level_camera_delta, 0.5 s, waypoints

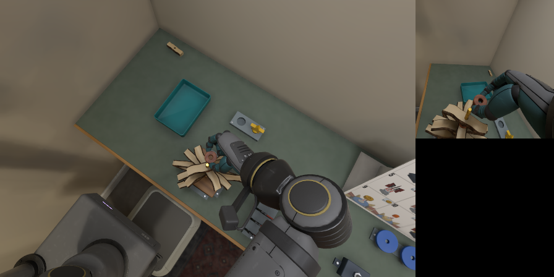R 8 390 53, -41 91 -9, -23 -1 97, 12, tips 13 22 105, 13 56 105, 6 37 58. Base. Camera 729, 0 97 23, 100 0 0

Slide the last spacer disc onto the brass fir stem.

R516506492499496500488t500504499i500497500m500500500 B500500500
